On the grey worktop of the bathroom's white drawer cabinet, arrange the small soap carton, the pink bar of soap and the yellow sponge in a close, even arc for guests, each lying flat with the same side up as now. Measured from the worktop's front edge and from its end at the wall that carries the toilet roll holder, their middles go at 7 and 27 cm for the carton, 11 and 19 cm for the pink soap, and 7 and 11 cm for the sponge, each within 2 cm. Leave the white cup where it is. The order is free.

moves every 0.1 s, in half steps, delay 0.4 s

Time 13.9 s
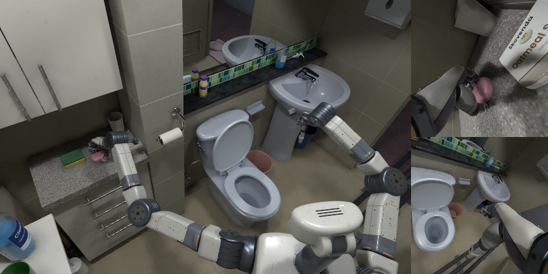C547 R612699451500600500523500597096t515488623i521606624m504606625r487607622l472604602e664684375 L383744444458588477551502414051t515488624i521423625m504422625r487428622l472427610e450728365

Lt500502500i500495500
Lt500499500
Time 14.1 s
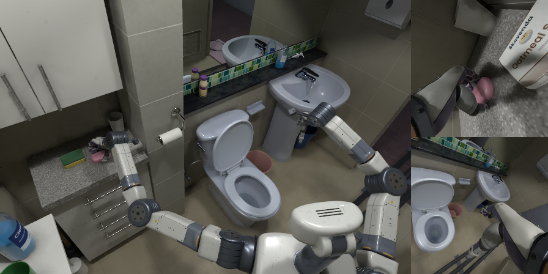C547 R612699451500600500523500597096t515488623i521606624m504606625r487607622l472604602e664684375 L383744444458588477551502414055t515490624i521421625m504420626r487427622l472426610e450728365

Lt500498500
hold
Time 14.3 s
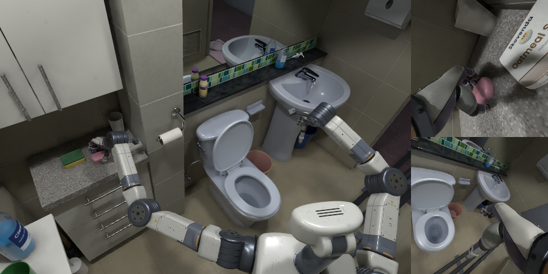C547 R612699451500600500523500597096t515488623i521606624m504606625r487607622l472604602e664684375 L383744444458588477551502414062t515493624i521417626m504416626r487421622l472419610e450728365

hold
L500474500t500508500i500491500m500491500r500490500l500492497
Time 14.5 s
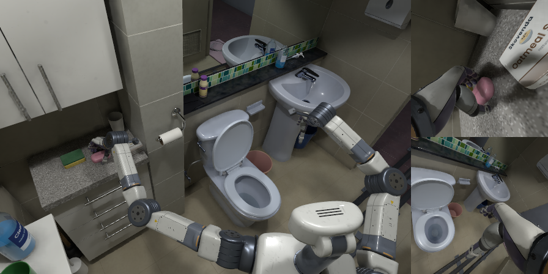C547 R612699451500600500523500597096t515488623i521606624m504606625r487607622l472604602e664684375 L383744444458588477551502414067t515495624i521414625m504413626r487414622l472411609e450728365

L503446499501500498500
L510424498505500494500
L521422496508500486500
L532444497514500478500
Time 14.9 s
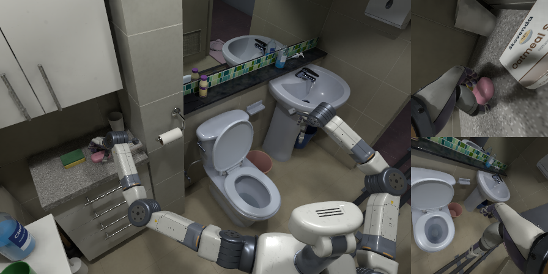C547 R612699451500600500523500597096t515488623i521606624m504606625r487607622l472604602e664684375 L383744444458588477551502414065t515493624i521414625m504413626r487414622l472411609e450728365

L542476495519500471500
L544496494521498468500
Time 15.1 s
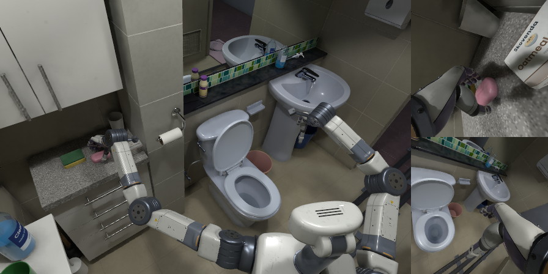C547 R612699451500600500523500597096t515488623i521606624m504606625r487607622l472604602e664684375 L383739444458588477551502414077t515499624i521407626m504407626r487406622l472406607e451727367

L545500492521498468500
L547502497521500468500
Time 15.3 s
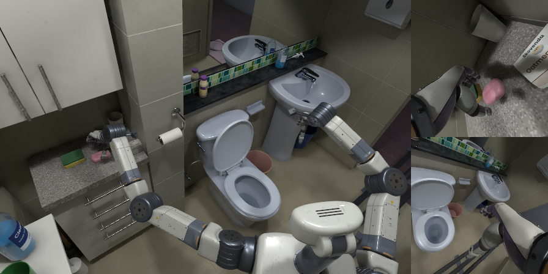C547 R612699451500600500524500597096t515488623i521606624m504606625r487607622l472604602e664684375 L385731444462590480551502414082t515501624i521405626m504405626r487404622l472404606e452724370

L547502499521500468500
L544502509522500466500
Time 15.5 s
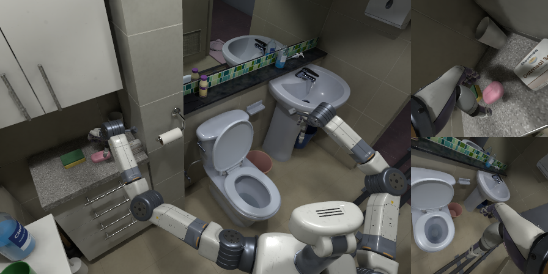C547 R613699451500600500524500597096t515488623i521606624m504606625r487607622l472604602e664684375 L390728444470594486552503414082t515501624i521405626m504405626r487404622l472403606e451724369

L542504519522498466500
L542504528521498468500
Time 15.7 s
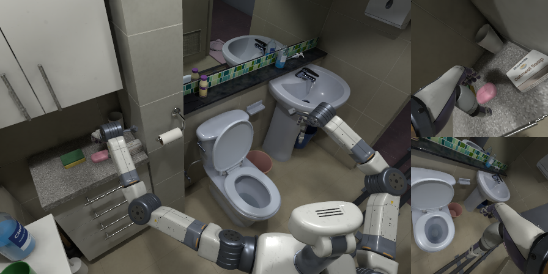C547 R612699451500600500523500597096t515488623i521606624m504606625r487607622l472604602e664684375 L395728444481598493553504415082t515501624i521405626m504405626r487404622l472403606e450725366

L542504534521500468500
L539504535520500470500
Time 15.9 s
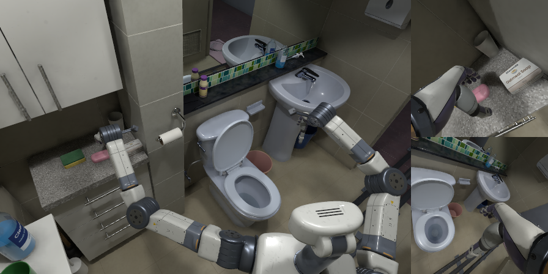C547 R612699451500600500523500597096t515488623i521606624m504606625r487607622l472604602e664684375 L400728444492600500553505415082t515501624i521405626m504405626r487404622l472403606e449727364

L537504534519500471500
L533504530518498475500
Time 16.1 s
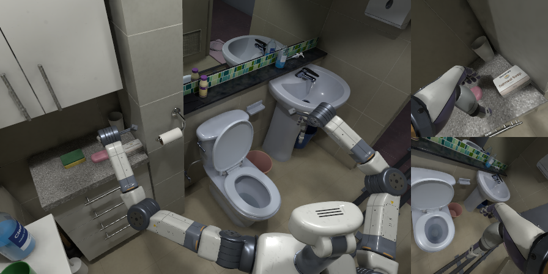C547 R612699451500600500523500597096t515488623i521606624m504606625r487607622l472604602e664684375 L405728446503600508554505416082t515501624i521405626m504405626r487404622l472403606e450729364

L528504526516500479500
L523504521513500482500
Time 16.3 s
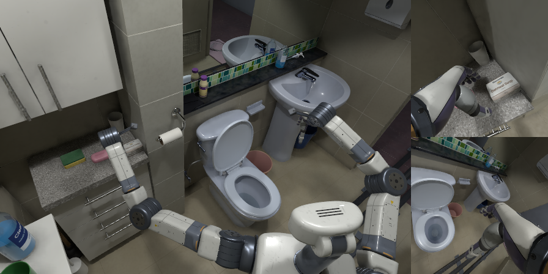C547 R612699451500600500523500597096t515488623i521606624m504606625r487607622l472604602e664684375 L409729449514598515555505416082t515501624i521405626m504405626r487404622l472403606e451732366

L519504517508500486500
L509500509506498492500
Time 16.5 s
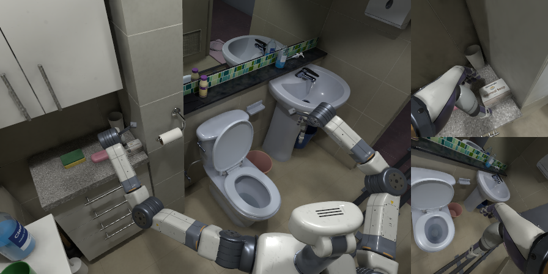C547 R612699451500600500523500597096t515488623i521606624m504606625r487607622l472604602e664684375 L414729453524595522555505417082t515501624i521405626m504405626r487404622l472403606e453734368

hold
L500500500
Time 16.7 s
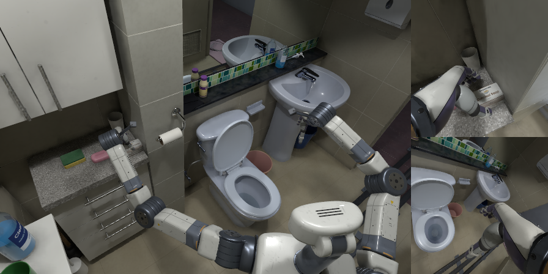C547 R612699451500600500523500597096t515488623i521606624m504606625r487607622l472604602e664684375 L417729456531591528556506417082t515501624i521405626m504405626r487404622l472403606e454737370

hold
hold
